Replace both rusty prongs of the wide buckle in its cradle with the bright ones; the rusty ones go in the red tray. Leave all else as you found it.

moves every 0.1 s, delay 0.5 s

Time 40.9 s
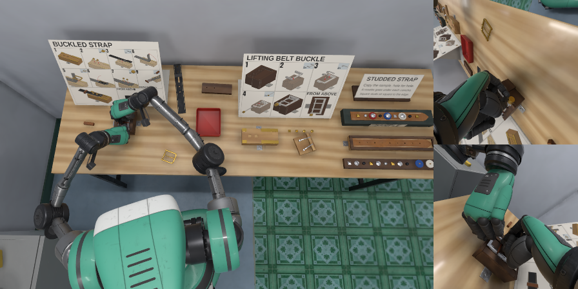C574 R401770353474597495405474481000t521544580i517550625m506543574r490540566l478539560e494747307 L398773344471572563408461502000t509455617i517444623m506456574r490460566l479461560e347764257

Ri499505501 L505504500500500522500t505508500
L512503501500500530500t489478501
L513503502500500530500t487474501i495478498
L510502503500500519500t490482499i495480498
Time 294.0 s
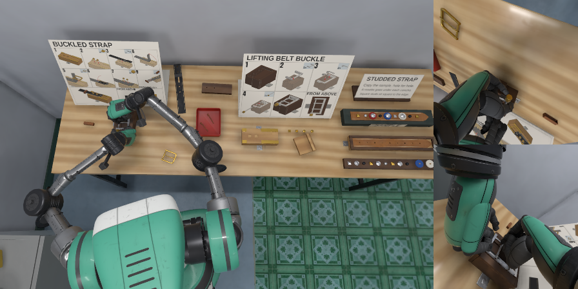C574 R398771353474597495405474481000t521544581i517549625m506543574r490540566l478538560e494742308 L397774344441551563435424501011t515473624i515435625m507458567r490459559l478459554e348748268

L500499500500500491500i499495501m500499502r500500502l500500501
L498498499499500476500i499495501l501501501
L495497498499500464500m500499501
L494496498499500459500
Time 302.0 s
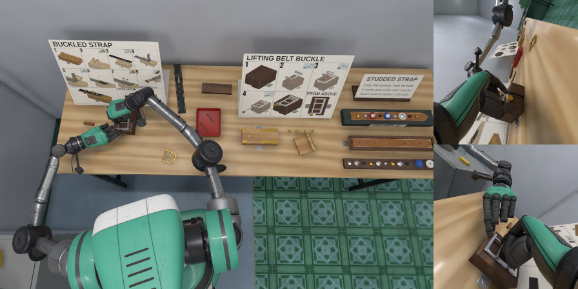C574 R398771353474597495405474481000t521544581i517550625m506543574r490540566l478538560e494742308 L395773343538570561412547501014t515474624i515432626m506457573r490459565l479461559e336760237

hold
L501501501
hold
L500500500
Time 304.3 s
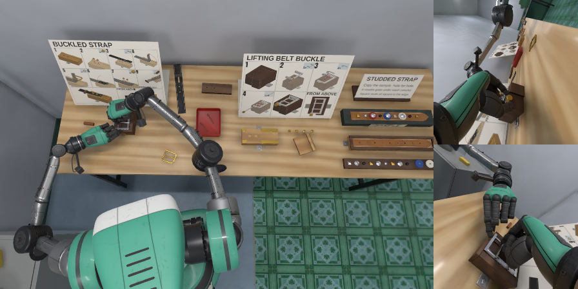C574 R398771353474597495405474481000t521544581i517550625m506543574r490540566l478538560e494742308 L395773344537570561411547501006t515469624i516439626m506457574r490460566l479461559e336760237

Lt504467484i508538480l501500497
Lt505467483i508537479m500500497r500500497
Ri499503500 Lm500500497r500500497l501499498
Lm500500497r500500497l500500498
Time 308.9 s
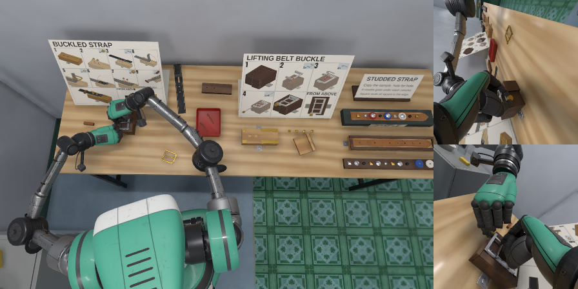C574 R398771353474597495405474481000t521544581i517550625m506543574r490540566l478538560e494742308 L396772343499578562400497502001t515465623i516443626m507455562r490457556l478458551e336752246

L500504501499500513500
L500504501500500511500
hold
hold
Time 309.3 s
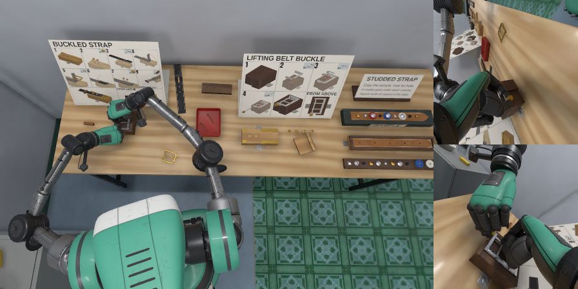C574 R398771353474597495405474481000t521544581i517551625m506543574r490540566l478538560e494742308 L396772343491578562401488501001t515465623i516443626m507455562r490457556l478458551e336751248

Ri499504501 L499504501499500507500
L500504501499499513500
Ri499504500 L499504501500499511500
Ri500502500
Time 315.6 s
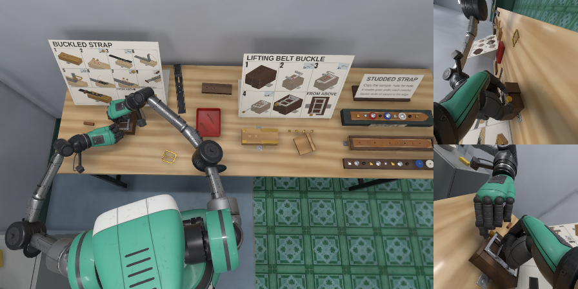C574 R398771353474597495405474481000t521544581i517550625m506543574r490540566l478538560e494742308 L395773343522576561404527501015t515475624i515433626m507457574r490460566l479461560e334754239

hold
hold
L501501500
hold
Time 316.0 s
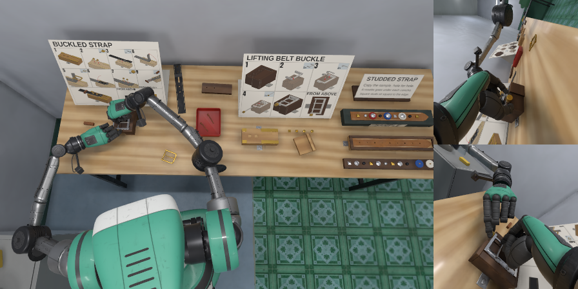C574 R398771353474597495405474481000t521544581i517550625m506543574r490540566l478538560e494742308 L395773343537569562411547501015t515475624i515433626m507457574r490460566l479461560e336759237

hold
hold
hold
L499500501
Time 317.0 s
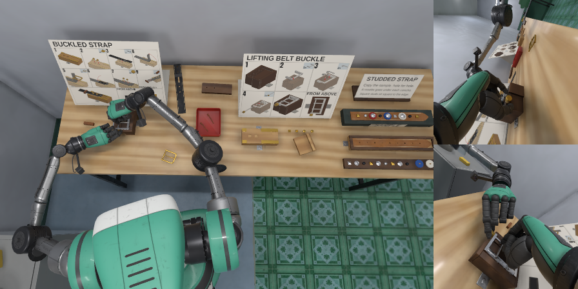C574 R398771353474597495405474481000t521544581i517550625m506543574r490540566l478538560e494742308 L395773344537570561411546501015t515475624i515433626m507457574r490460566l479461560e336759237

hold
hold
hold
Ri499505501 L499499500
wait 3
Lt500496501i500506500
hold
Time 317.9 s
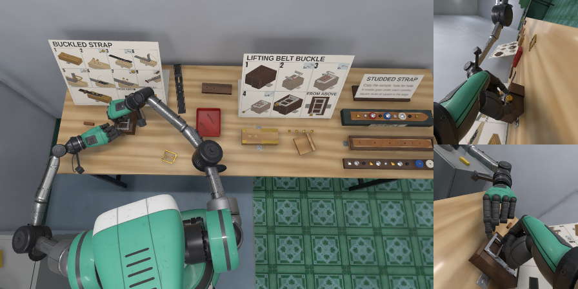C574 R398771353474597495405474481000t521544581i517550625m506543574r490540566l478538560e494742308 L395773344537570561411546501015t515475624i515433626m507457574r490460566l479461560e336759237

Lt500496500i500506499
Lt500494500i500506500
Lt500494500i501505500
Lt500495500i500499500
Lt500498499i500504499
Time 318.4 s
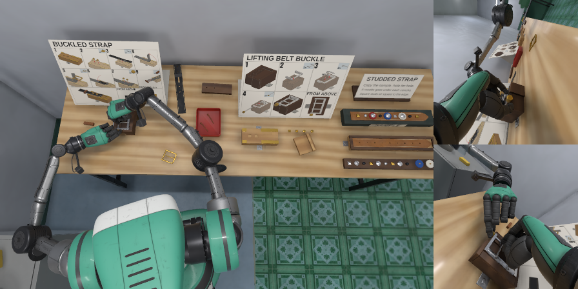C574 R398771353474597495405474481000t521544581i517550625m506543574r490540566l478538560e494742308 L395773344537570561411546501010t515472625i515437626m507457574r490460566l479461560e336759237

Lt502486495i503517494m500500498r500500499l500500498
L500500501t503473489i506530487m500500497r500500497
Lt505465482i508537479m500500497l501500497
Lm500500497r500500497l501499497
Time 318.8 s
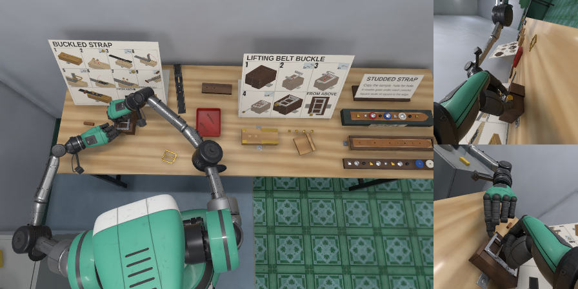C574 R398771353474597495405474481000t521544581i517550625m506543574r490540566l478538560e494742308 L395773344537570561411546501004t515467625i516440626m507457574r490460566l479461560e336759237

L500502500m500500497r500500497
Lt506480490i505525486m500500497r500500497l501499498
Lt506485494i504520490m500500497r500500497l500500498
Lt504505503i500499500m499500506r500500505l500501504
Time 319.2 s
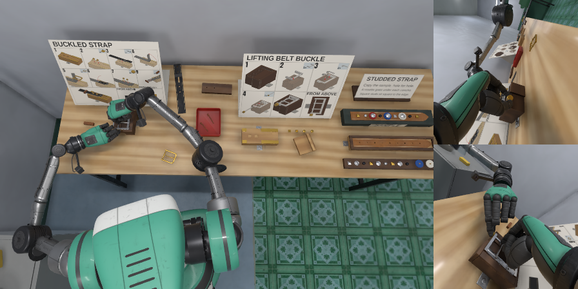C574 R398771353474597495405474481000t521544581i517550625m506543574r490540566l478538560e494742308 L395772344537569562411547501000t514464624i516444625m507457571r490460563l479461558e336759237

Lt504502502i500501499m499500505r500500505l500501504
Li500501500m500500505r500500505l500501504
Lt503501501i500501500
Lt503507502i500495501m500500501
Lt503514502i499489501
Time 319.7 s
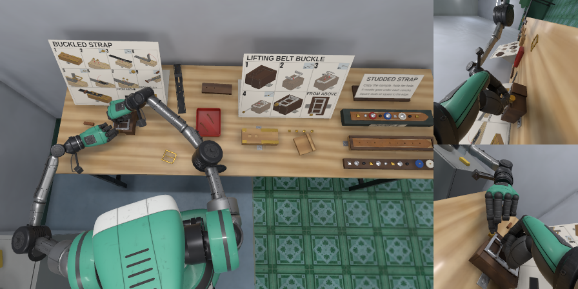C574 R398771353474597495405474481000t521544581i517550625m506543574r490540566l478538560e494742308 L394771344537569562412547501000t512458622i517447624m506457571r490460563l479461557e336759237

Lt502515502i499488501
Lt502511500i499490500
L500500500t500505500i499495500
Lt500501500i500499500
Li500501500
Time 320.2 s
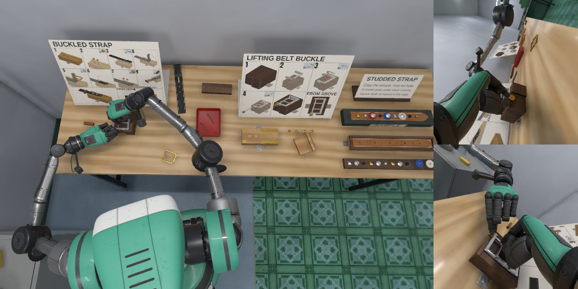C574 R398771353474597495405474481000t521544581i517550625m506543574r490540566l478538560e494742308 L394772344537569562411546501001t514465624i516440625m506457574r490460566l478461559e336759237

hold
hold
hold
hold
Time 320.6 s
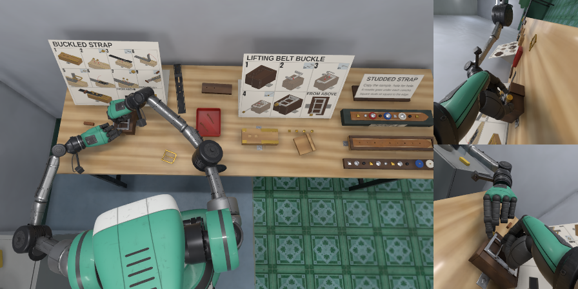C574 R398771353474597495405474481000t521544581i517550625m506543574r490540566l478538560e494742308 L395773344537570561411546501016t515475624i515432625m506457574r490460566l478461559e336759237

Lt500495500i500505500
hold
L501501500t500495500i500505500
Lt500496500i500505500
Lt499496500i500505500
Lt500496500i501505500
Lt500499500i500502500
Lt501486495i502515494m500500499r500499499l501499499
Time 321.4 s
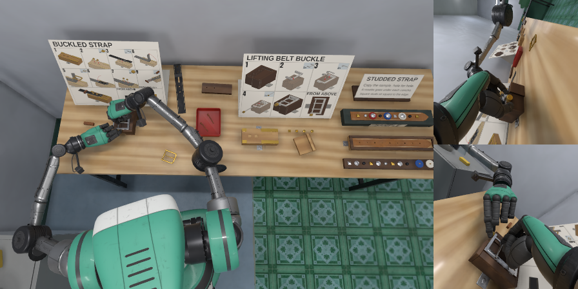C574 R398771353474597495405474481000t521544581i517550625m506543574r490540566l478538560e494742308 L395773344537570561411546501009t515470624i516436625m506457574r490460566l478461559e336759237

Lt503473488i505527487m500500497r500500497l501499498
Lt505464482i508535480l501500497
Li507534481m500500497r500500497l501500497
Lm500500497r500500497
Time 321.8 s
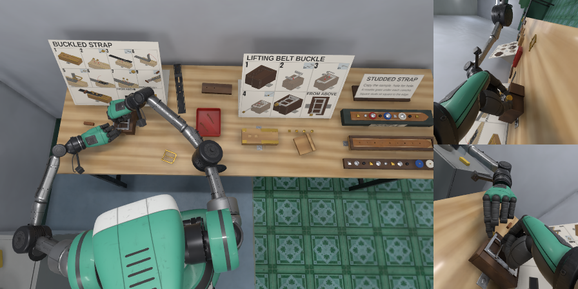C574 R398771353474597495405474481000t521544581i517550625m506543574r490540566l478538560e494742308 L395773344537570561411546501002t515466624i516441625m506456573r490460565l479461559e336759237

Li507534481m500500497r500500497l500500498
L500500500m500500497r500500497l500500498
hold
Lm500500497r500499497l500499498
hold
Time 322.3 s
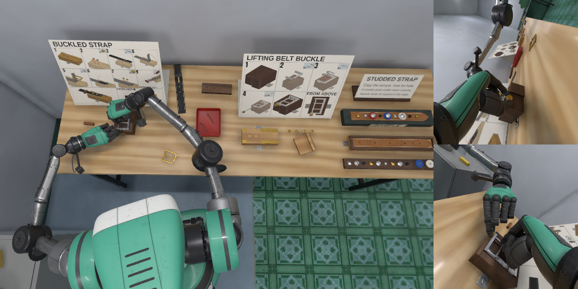C574 R398771353474597495405474481000t521544581i517550625m506543574r490540566l478538560e494742308 L395773344537569562411546501001t515465624i516442625m506456569r490460561l479461555e336759237

L500500500500500503500t505466483m500500497l500499498
L501499500500500510500
L502499500500500512500t505467483m500499498r499499499l500499499
L501499500
Li507533482r500498499
Ri499504501
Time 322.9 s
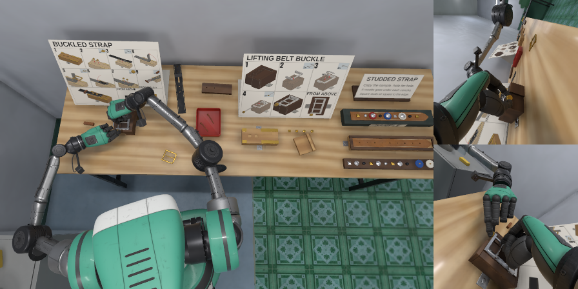C574 R398771353474597495405474481000t521544581i517550625m506543574r490540566l478538560e494742308 L395773344536570561411545501001t515465624i516442625m506456565r490459557l479460552e336759237

hold
Lt504467484i507532483
Ri499503500
Ri500503500 L500500500500500504500
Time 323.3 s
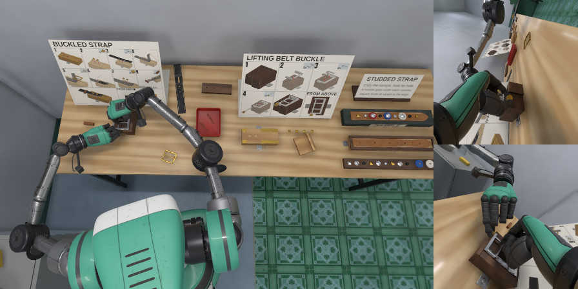C574 R398771353474597495405474481000t521544581i517550625m506543574r490540566l478538560e494742308 L395773344529573561407536501001t516465624i516442625m506455563r490459556l478459551e335756239

L502500500500500511500t503468485i506531484
L502500500500500512500
L501500500500500507500t502469485i506530484
hold
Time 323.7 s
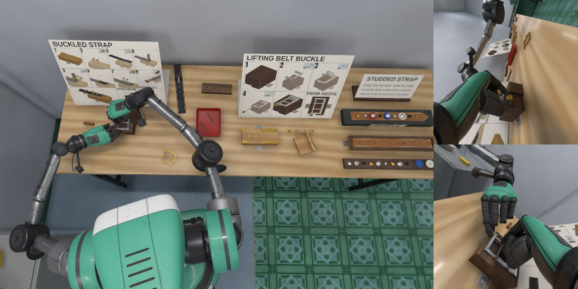C574 R398771353474597495405474481000t521544581i517550625m506543574r490540566l478538560e494742308 L395773344529573561407536501002t516465624i516442625m506455563r490457556l478459551e335757239

Ri499505501 Lt503470486
L500502500t506469485i507533482
Lt506468484i507534481
hold
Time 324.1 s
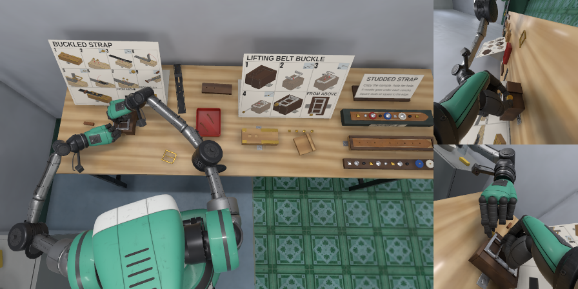C574 R398771353474597495405474481000t521544581i517550625m506543574r490540566l478538560e494742308 L395773344520576562403525502002t516465624i516442625m506455563r490457556l478459551e335754240

L501502500500500504500
Ri499505501 L502503500500500510500
L502503500500500512500
hold
hold
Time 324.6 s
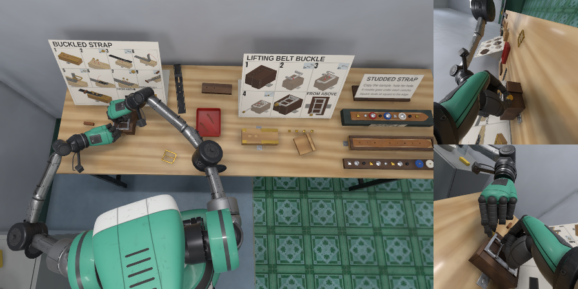C574 R398771353474597495405474481000t521544581i517550625m506543574r490540566l478538560e494742308 L395772344519576562403524501000t514464623i516442625m506455563r490457556l478459551e335754240

Lt506476488i505527485
Lt506483492i504521489
Lt505488495i503516492m500500501r499500501
Lt505493498i502511496l500500501
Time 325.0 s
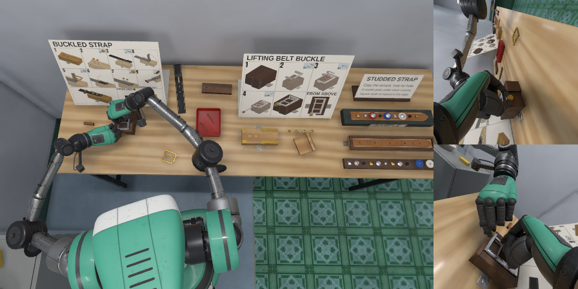C574 R398771353474597495405474481000t521544581i517551625m506543574r490540566l478538560e494742308 L396771344510577563401512501000t512457621i517447624m506455563r490457556l478459551e335752242

Ri499504500 Lt505495498i501509496m500500502r500501502
Lt503504501i499500499m500501505r500501504l500501501
Lt503514503i498490501m500503506l500501504
Ri499503500 Lt503516503i498486501m500501504r500501507l501502507
Lt503516503i498487502m500500502
Lt501508501i499493501m500500502r500501504
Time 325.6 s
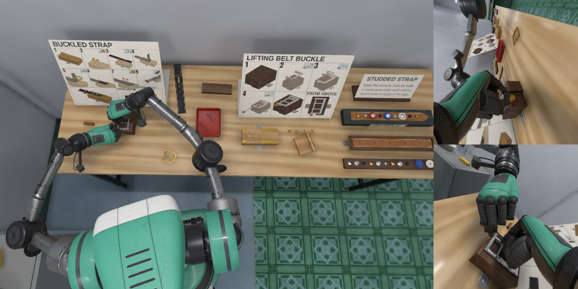C574 R398771353474597495405474481000t521544581i517551625m506543574r490540566l478538560e494742308 L396771344510577563401512501000t512457621i517446624m506455565r490458558l478459552e335752242

Ri499505501 Lt500502500m500500502
Lt500499500m500500502l500500501
L501499499500500495500m500500502e499500497
L499499498499500485500t500499500m500500502e498503490
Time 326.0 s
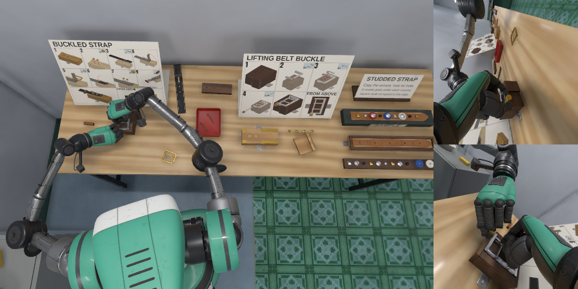C574 R397771353474597495405474481000t521544581i517549625m506543574r490540566l478538560e494742308 L395773343510578562401512501014t515475624i515434625m507457570r490459565l479461559e335753242

Ri499505501 L497500498499500477500i499495500
Ri499505501 L496501501500500474500m500499501
Ri499505501 L497502503500500479500i500499500
L498501503500500489500i500502500
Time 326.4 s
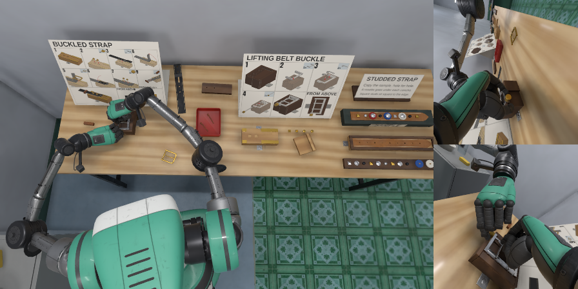C574 R398771353474597495405474481000t521544581i517549625m506543574r490540566l478538560e494742308 L395773343512578562401514501014t515475625i515434625m507457572r490460566l478461560e334753241

hold
hold
hold
Ri499505501 Li500501500
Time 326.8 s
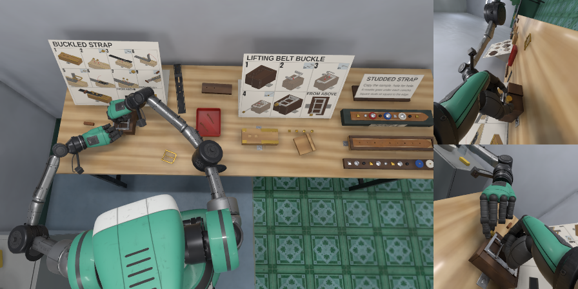C574 R398771353474597495405474481000t521544581i517550625m506543574r490540566l478538560e494742308 L395773343535571561410544501016t515474624i515429625m507457574r490460566l478461560e335758237

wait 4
L500500501t500495500i500505500
hold
L500500501t500495500i501505500
Lt500496500i501506500
Lt500496500
Lt500496500i500505500
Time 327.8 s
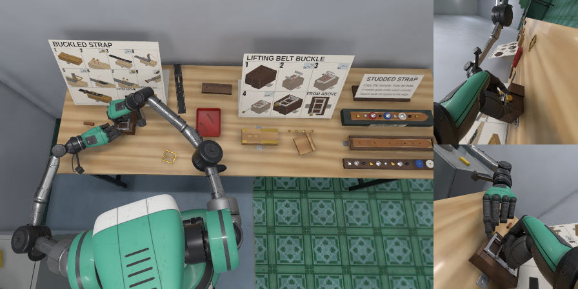C574 R398771353474597495405474481000t521544581i517550625m506543574r490540566l478538560e494742308 L395773344537570561411546501013t515473624i515433625m507456574r490460566l478461560e336759237

Lt500499499i500502499
Ri499506501 Lt501486495i502515494m500500499r500500499l501500499
Lt503473488i505528487m500500497r500500497l501500497
Lt504469486i506530485
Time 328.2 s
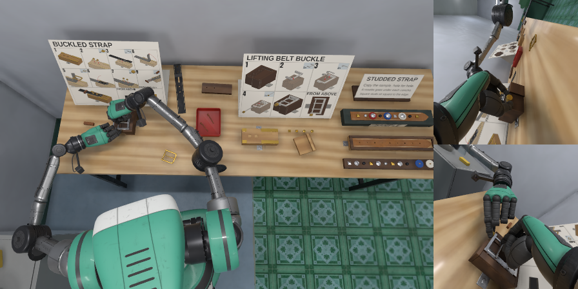C574 R398771353474597495405474481000t521544581i517550625m506543574r490540566l478538560e494742308 L395773344537570561411546501004t515467625i516440626m507456574r490460566l478461560e336759238

Lt503477491i504523490m500500497r500500497l501500497
Ri499505501 Lt502485495i503516494m500500497r500500497l501499497
Li502516494m500500497
Lt502481493i502520491m500500497r500500497l500500498
Lt502477491i503524489m500500497l500500498
Lt503481493i503520492m500500497r500499497l500500498
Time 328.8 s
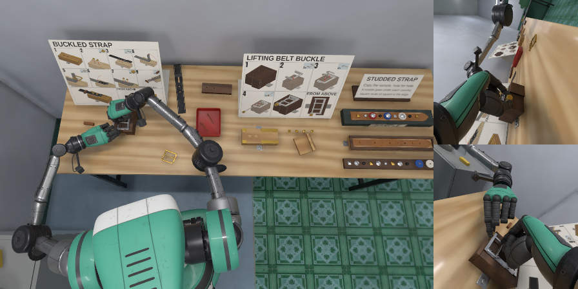C574 R398771353474597495405474481000t521544581i517550625m506543574r490540566l478538560e494742308 L395773344537570561411546501001t515465624i517442625m507456571r490460563l479461557e336759238

Lt503478491i503523489m500500497l500499498
L500501500500500503500t504472488i504528486m500500497
L502501499500500509500t504469486i504532483m500499498r500499499l500499499
L502501499500500510500t504466483i505534480l500499499
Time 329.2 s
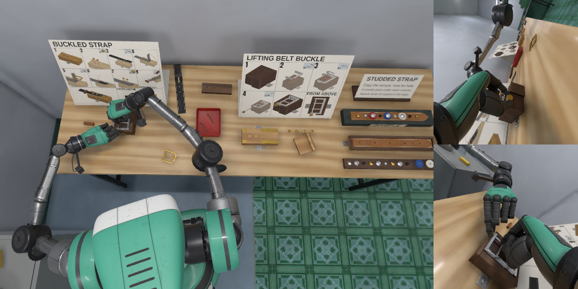C574 R398771353474597495405474481000t521544581i517550625m506543574r490540566l478538560e494742308 L395773344537570561411546501001t515465624i517441625m507456566r490460559l479460553e336759238

Lt505466483i507534481r500499499
Lr499499499
Li507533482r499499499
hold
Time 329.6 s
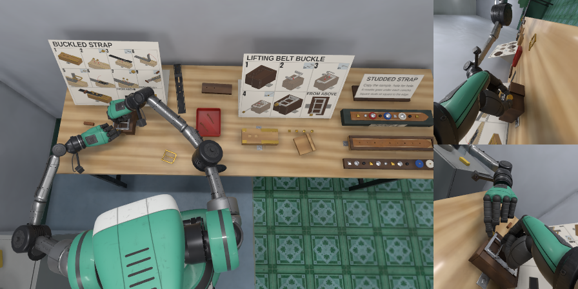C574 R398771353474597495405474481000t521544581i517550625m506543574r490540566l478538560e494742308 L395773344534571562409542501001t515465624i516442625m507456563r490459557l478459552e335758238

hold
L501501500500500507500
L501501500500500511500
L501501500500500509500
hold
Ri499504501
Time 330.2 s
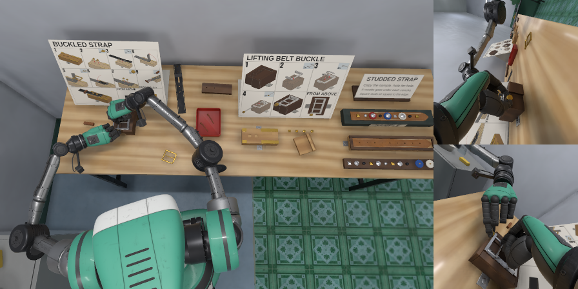C574 R398771353474597495405474481000t521544581i517550625m506543574r490540566l478538560e494742308 L395773344530573562407538501001t515465624i516442625m507455563r490458556l478458551e335757238

hold
hold
Ri499503500 L501502500500500506500
L501502500500500511500
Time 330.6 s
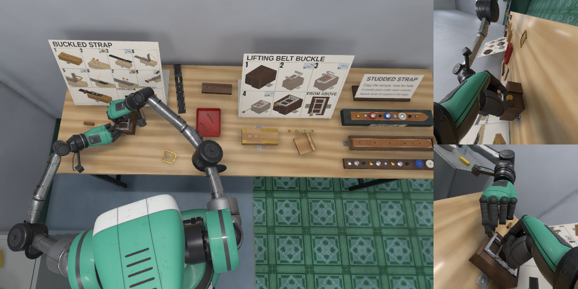C574 R398771353474597495405474481000t521544581i517551625m506543574r490540566l478538560e494742308 L395773344523575562404528501002t516466624i516442625m507455563r490458556l478458551e335754240

L501502500499500510500
hold
hold
L499502499500500500500
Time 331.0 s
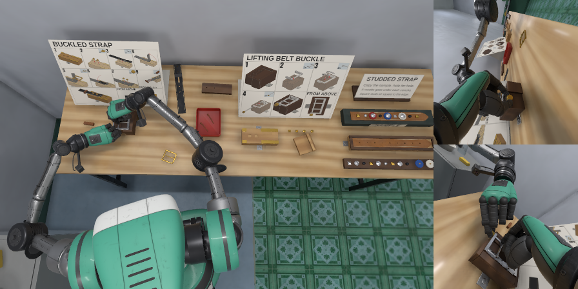C574 R398771353474597495405474481000t521544581i517551626m506543574r490540566l478538560e494742308 L395773344522575562404527501001t516465624i516442625m507455563r490458556l478458551e335754240

hold
hold
L500502500500500506500e499494503
L501502500500500511500
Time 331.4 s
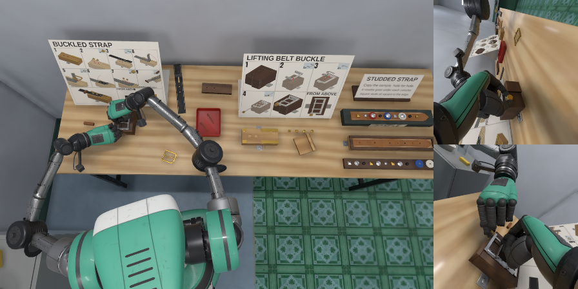C574 R398771353474597495405474481000t521544581i517550625m506543574r490540566l478538560e494742308 L396773344514577562401517501002t516465624i516442625m507455563r490458556l478458551e335753242

Ri499505501 L501502499500500510500
L500503500
L499503500499500501500
hold
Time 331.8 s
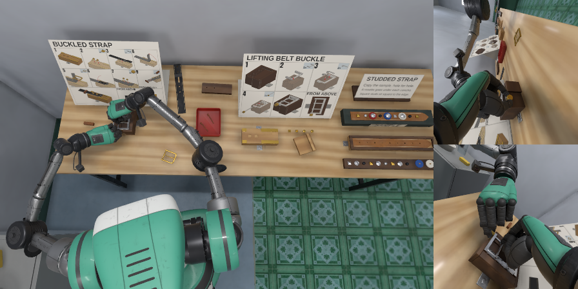C574 R398771353474597495405474481000t521544581i517550625m506543574r490540566l478538560e494742308 L396773344513577562401515502002t516466624i516442625m507455563r490458556l478458551e334752242

hold
R500502500 Lt502483494i503518493
R500503500 Lt500501500i500501500
R500503500 Li500499500
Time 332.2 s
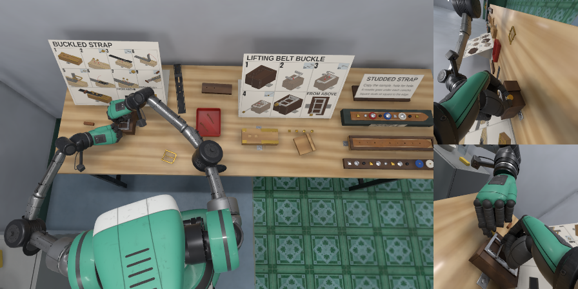C574 R398771353474597495405474481000t521544581i517550625m506543574r490540566l478538560e494742308 L396772344506578562400507502000t515464623i516442625m507455563r490458556l478458551e334751243

L500502499t500501500i500499500
L499497494t501501500i500499500
R500501500 L498490487t501502499i500499499
R500493500 L494479481t501509500i500492499m500502503r500500503l500501503
R502483499500500500500e503490502 L491471479t500514501i499486500m500502505r500501504
R509473495500502502500i500502500e520492505 L487466478t500514501i499487501m499501507r500502507l501502506
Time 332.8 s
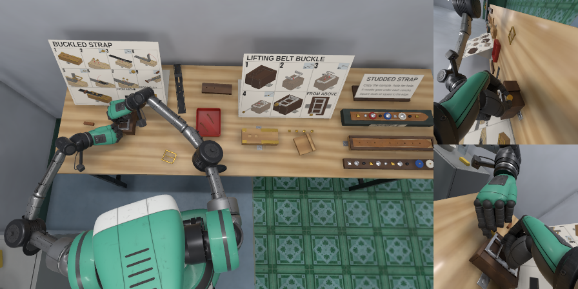C574 R398771353474597495405474481000t521544581i517550625m506543574r490540566l478538560e494742308 L396773343506578562400507502004t514466624i515439626m507455563r490458556l478458551e334751243

R519470490500505505500i500499500e540500506 L486463478m499500506
R531471485499508508500i500499500e558508504 L485462478i500497500m500499506r500500503l500500503
R539472481499510510500 L486464480r500500502l500500502
R542474478499511510500i500499500 L491477487r500500502
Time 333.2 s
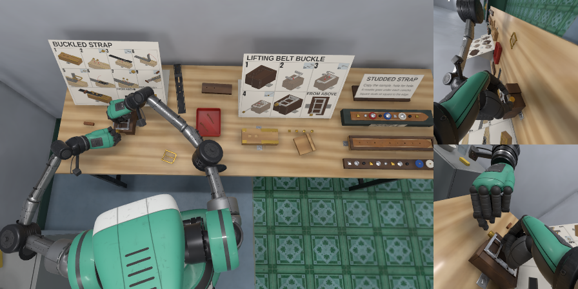C574 R398768353475597495405474481000t521544581i517550625m506543574r490540566l478538560e494740308 L393766337506578562400507501015t515475624i515431625m507457566r490458558l478459553e331746237

R542473477499511510500
R542474477498511510500 Lr500500501l501500501
R539476479498510510500 L500501500r500500501
R525484486499506507500
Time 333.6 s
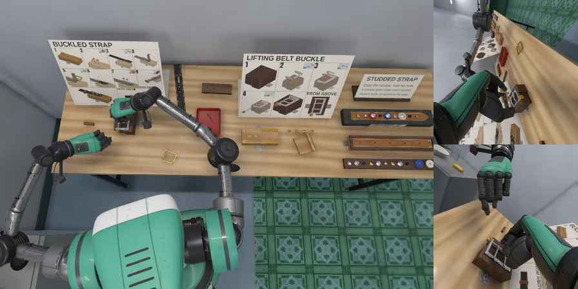C574 R411755347463593499407463493000t521544581i517548625m506543574r490540566l478538560e516742310 L387749327506578562400506501028t515483624i515424625m507456574r490460564l478461558e329738229

hold
R500499500499500500500
hold
hold
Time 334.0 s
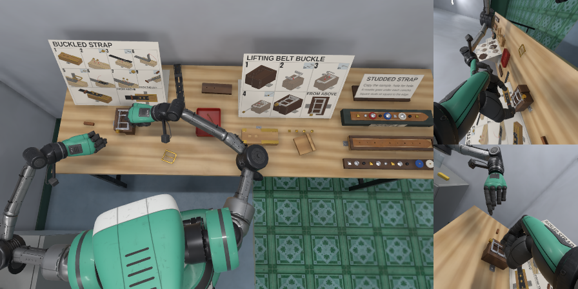C574 R427744338451587505413451507000t521544581i517547624m506543574r490540566l478538560e540744303 L387748326506578562400507502028t515483624i515424625m507456574r490460566l479461559e328737228

hold
hold
hold
hold
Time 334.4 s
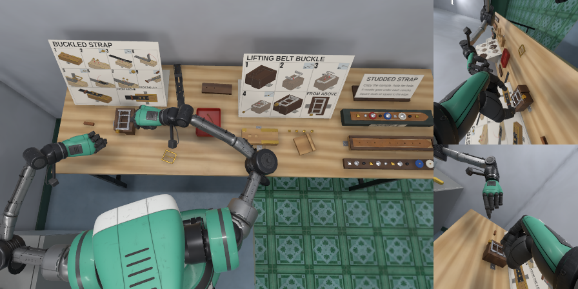C574 R427744338450587505414450508000t521544581i517548624m506543574r490540566l478538560e543744302 L387748326506578562400507502028t515483624i515423625m507456574r490460566l479461559e328737228

hold
hold
hold
hold
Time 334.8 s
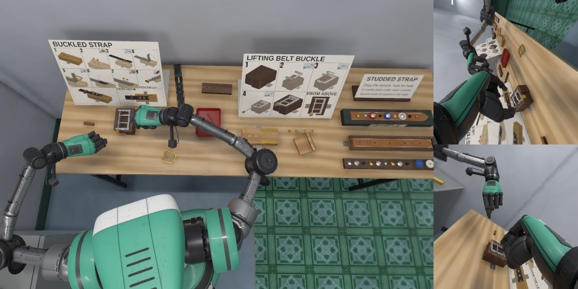C574 R428744338450587505414450508000t521544581i517548624m506543574r490540566l478538560e543744302 L387748326506578562400507502028t515483624i515423625m507456574r490460566l479461559e328737228

hold
hold
hold
hold
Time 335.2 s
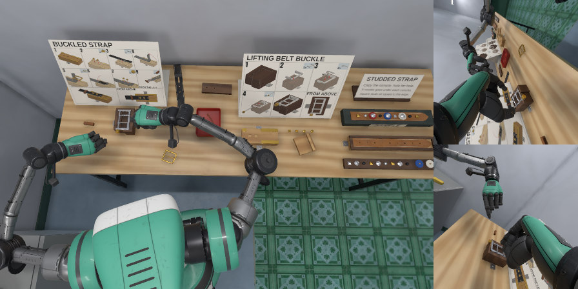C574 R428744338450587505414450508000t521544581i517548624m506543574r490540566l478538560e543744302 L387748326506578562400507502028t515483624i515423625m507456574r490460566l479461559e328737228

hold
